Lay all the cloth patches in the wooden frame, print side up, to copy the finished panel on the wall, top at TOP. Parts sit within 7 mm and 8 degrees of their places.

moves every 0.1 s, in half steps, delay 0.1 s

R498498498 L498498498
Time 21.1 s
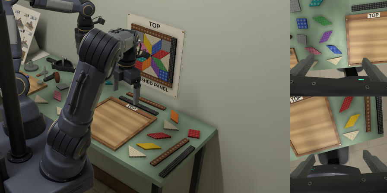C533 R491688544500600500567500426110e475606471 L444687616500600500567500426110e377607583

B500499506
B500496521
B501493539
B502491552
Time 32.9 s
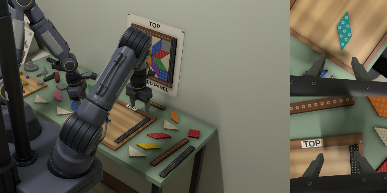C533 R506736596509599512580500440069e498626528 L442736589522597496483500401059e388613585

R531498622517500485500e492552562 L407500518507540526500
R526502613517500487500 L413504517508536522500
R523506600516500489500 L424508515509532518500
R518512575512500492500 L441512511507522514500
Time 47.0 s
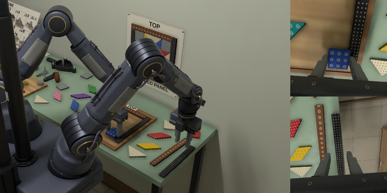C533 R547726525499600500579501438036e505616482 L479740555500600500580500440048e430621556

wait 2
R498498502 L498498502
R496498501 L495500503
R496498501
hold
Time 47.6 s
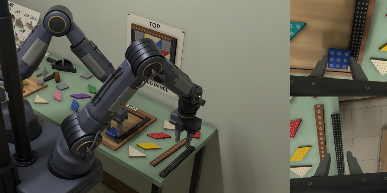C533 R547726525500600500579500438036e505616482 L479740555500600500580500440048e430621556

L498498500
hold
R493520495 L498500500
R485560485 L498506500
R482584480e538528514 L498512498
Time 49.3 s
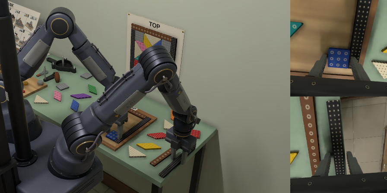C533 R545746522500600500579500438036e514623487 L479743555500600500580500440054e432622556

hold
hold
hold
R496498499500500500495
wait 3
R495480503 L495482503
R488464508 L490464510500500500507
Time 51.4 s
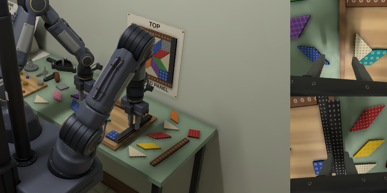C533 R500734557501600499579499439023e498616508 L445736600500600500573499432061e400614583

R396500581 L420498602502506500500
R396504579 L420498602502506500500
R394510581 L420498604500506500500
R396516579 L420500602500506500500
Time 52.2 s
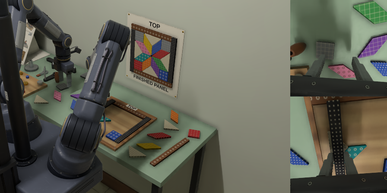C533 R456738592500600499580499440023e479626539 L411737645500600500567500426061e382622599

R481508513 L486508518
hold
R500498498
hold
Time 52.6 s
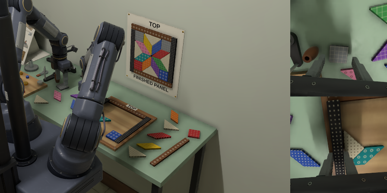C533 R450740596500600500580500440023e475629544 L407739650500600500566500425061e381624602

hold
hold
R501500496 L501498496
R503500495 L503498495
hold
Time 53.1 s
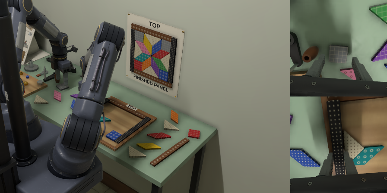C533 R451741596500600500580500440023e475629544 L407739650500600500566500425061e381624602

hold
hold
R498502498 L498518500
R498508498 L498534502500502500500
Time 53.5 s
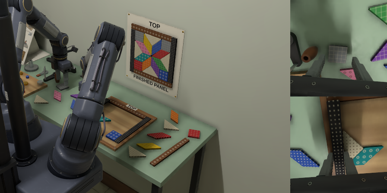C533 R451741596500600500580500440023e476629543 L407739650500600500566500425061e381624602

R501510496 L498534500
R505510497 L500520498500500500500
R505506495 L501508496
R503504496
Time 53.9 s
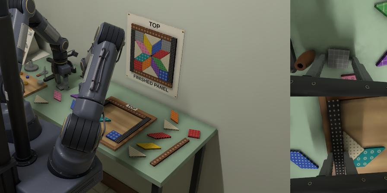C533 R451743596500600500580500440023e475630544 L407745650500600500566500425061e382627605

hold
hold
L500498498500500500483
hold
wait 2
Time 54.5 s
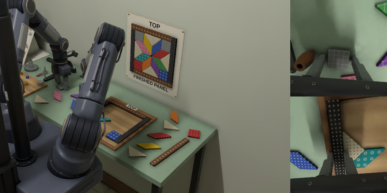C533 R451743596500600500580500440023e476630545 L407746650500600500566500425061e383628605

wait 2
L500498498500500500495
hold
R498500498500500500510
R498500498500500500506
hold
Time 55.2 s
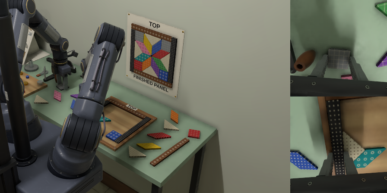C533 R451743596500600500580500440023e475630545 L407746651500600500566500425048e383628605

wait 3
R500498498
hold
hold
R505482497 L503480495
R515464495500498500532e518486481 L512464490
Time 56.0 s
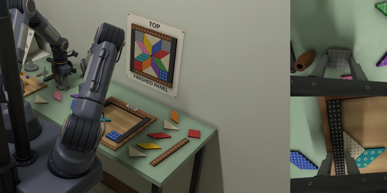C533 R451743596500600500580500440029e475630545 L407746651500600500566500425048e383628605

R544460486500494500500e537482469 L536456473500498500500
R576470478500492500500e552484464 L562462455500496500500
R608484469500488500500e566488456 L588464436500494500500
R632492463500486500500e575492450 L607466422500494500500
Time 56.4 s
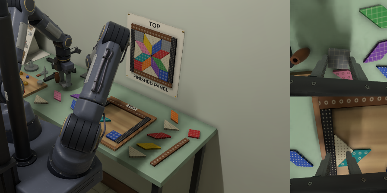C533 R459737594500600500582500442040e482627539 L414739646500600500567500426048e384623600

R638500460500484500500e575500450 L615478417500494500500
R644498462500484498500e576502448 L619488414500494500500
R640500461500484498500 L617496415500492500500
R640498463500484500500 L615498417500492500500
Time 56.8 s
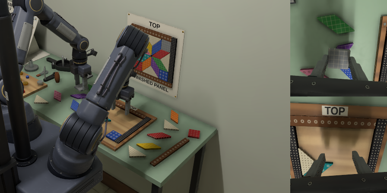C533 R484736587500600500587500450061e498626528 L434734632500600500570500428048e396619593

R640498461500484500500 L616498417500494500500
R642498461500484498500 L616500417500494498500
R638500460500484498500 L616500417500492498500
R638498462500484500500 L614502419498492498500
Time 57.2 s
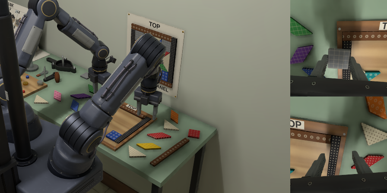C533 R513736580500600500592500461061e510628518 L458734615499600500573501432048e411621586

R638498462500484500500 L614508419498494500500
R636500464500484498500 L612516420500494500500
R627504466500486498500 L605520425500494498500
R612508469500488498500 L591520433500494498500
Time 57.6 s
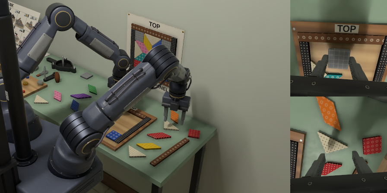C533 R542736572499600500596501472061e520635510 L483735598499600500577500436048e428627578

R584512478500492498500 L569518449
R552512486498494498500 L544516466
R524506495 L519508485
R507502497 L505502495
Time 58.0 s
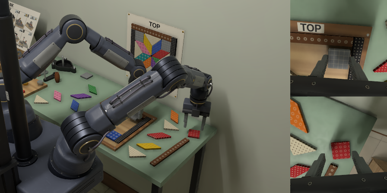C533 R564738567500600501598500479061e526642509 L500739586499600500579501439048e439634572

hold
hold
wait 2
R496496501 L495498503
R493496503 L493498503
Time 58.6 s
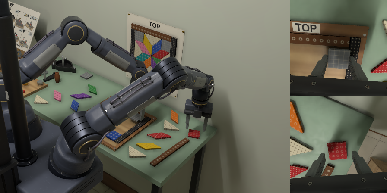C533 R566739566500600500598500480061e526643509 L502740585500600500579500439048e440635571

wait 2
R498498500
hold
R498504500 L498500500
R496522499502500500500 L498506500
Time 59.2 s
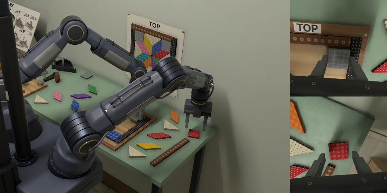C533 R565739566500600500598500480061e526643509 L501740585500600500579500439048e439635571

R496534497 L498510502
R496532497 L502514500
R496518499 L504512501
hold
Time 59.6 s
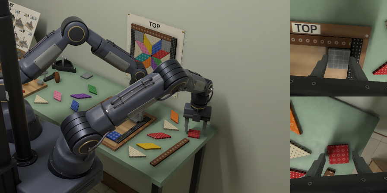C533 R565745566500600501598500480061e527645510 L502742585500600500579500439048e440636572

hold
R498498500500500500483 L498498500500498498510
L498498500500498498506
L498498500500500500500
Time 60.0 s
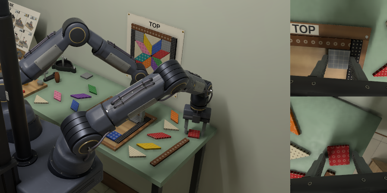C533 R565746566500600501598500480061e528646510 L502743585500600500579500439048e441637572

hold
hold
hold
hold
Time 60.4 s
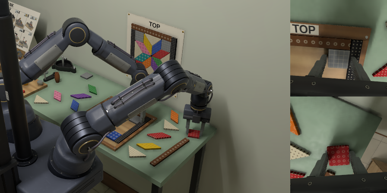C533 R565746566500600501598500480048e528646510 L502743585500600500579500439054e441637572

hold
R494480501500500500495e499496494 L495480505
R484462501500502500500e494484491 L489464512500500500507
R455456503500506500500 L473460535
R421460507500508500500 L453470562
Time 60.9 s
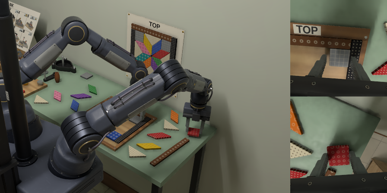C533 R564742566500600501598500479048e527644509 L502740586500600500579500439054e439635572

R387462512498512500500 L431482592500498500500
R365466514498514500500 L418492612
R355478512500516502500 L413498617
R355488512500516502500 L413500619
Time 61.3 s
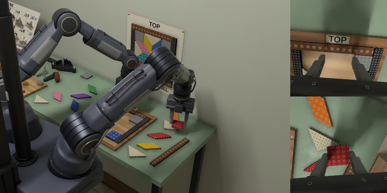C533 R543735569501600500596499472048e518632508 L489736603500600500580500440061e430631581

R355494512500516502500 L413500619500498500500
R350496515500516500500 L411500621
R354498514500516500500 L413498617
R354500514500516500500e452482535 L413498619
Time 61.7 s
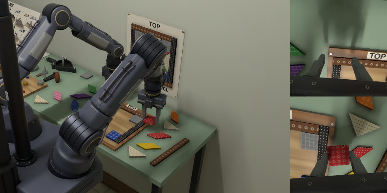C533 R517733571500600500592500462048e507623512 L474736625500600499580500440061e419631593

R355500512500516502500 L413498617502498500500
R357502512500516502500 L415498618
R353510513500516502500 L413498621
R354518514500516500500 L413500619500498500500
